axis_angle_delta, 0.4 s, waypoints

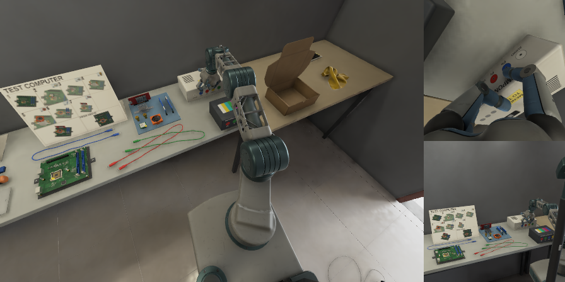R 824 -68 77, 33 6 -94, 93 15 34, 78, tips 0 28 121, 37 0 159, 0 125 136, -43 0 159. Base. Camera 3 143 732, 55 -16 -82, -28 -96 0

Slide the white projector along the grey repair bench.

position: 2.0 0.4 0.0; rotation: 0.06 -1.00 -0.02 2.3; index: 0.0 0.0 0.0; middle: 0.0 0.0 -0.1; ring: -0.4 0.0 0.1
base: 0.0 0.0 0.0
